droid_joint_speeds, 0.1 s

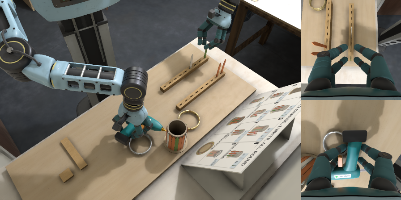R joints 73 5 -87 64 -111 91 26, 517 -16 67, 1 -14 -99, -84 -54 7, 30, tips 19 -17 131, 19 29 131, -19 26 131, -19 -38 131. L joints 109 112 -121 115 110 -70 13, 336 378 124, 15 -53 -84, -96 -26 0, 14, tips 18 15 131, 19 -15 131, -19 -15 131, -19 15 131. Torso joints 756. Base. Camera 893 -107 777, -52 23 -82, 43 90 -3

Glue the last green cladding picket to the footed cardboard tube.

[0.00, 0.00, 0.00, 0.00, 0.00, 0.00, 0.00, 0.87, 0.000, 0.000, 0.000, 0.000, -0.016, -0.004, 0.000, -0.020, -0.005, 0.000, 0.013, -0.002, 0.00, 0.00, 0.00, 0.00, 0.00, 0.00, 0.00, 0.90, 0.000, -0.034, 0.000, 0.000, 0.025, 0.000, 0.000, 0.034, 0.000, 0.000, -0.027, 0.000, 0.000, 0.000, 0.000, 0.00]
